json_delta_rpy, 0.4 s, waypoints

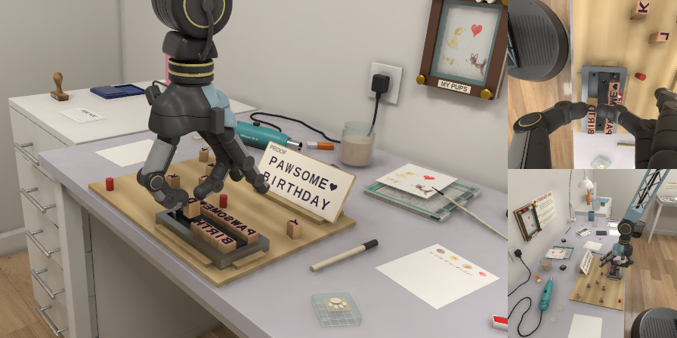R 493 -177 69, 1 0 -100, 100 -5 1, 12, tips 0 -20 158, 30 111 168, 0 16 160, -30 113 167. Base. Camera 75 -712 399, 66 65 -38, 72 -70 5

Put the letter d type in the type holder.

{"arm": {"position": {"x": 0.2, "y": 1.8, "z": -8.6}, "rotation": {"roll": -0.1, "pitch": 0.7, "yaw": 0.5}, "grip": 0.00, "thumb": {"thumb_x": 0.0, "thumb_y": 2.0, "thumb_z": -1.3}, "index": {"index_x": 0.0, "index_y": 0.2, "index_z": -0.5}, "middle": {"middle_x": 0.0, "middle_y": -3.3, "middle_z": -1.8}, "ring": {"ring_x": 0.0, "ring_y": 3.8, "ring_z": -3.1}}, "base": {"forward": 0.1, "left": 0.0, "turn_left": 0.0}}
